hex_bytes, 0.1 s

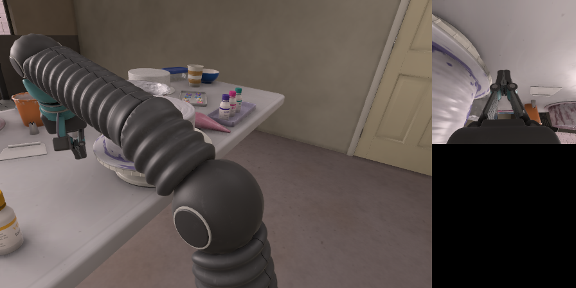R -294 301 524, -3 94 35, -91 12 -41, 0. Camera 375, 4 44 90, 100 -8 0

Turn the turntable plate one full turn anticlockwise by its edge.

7DF80280981C7FE818FF1
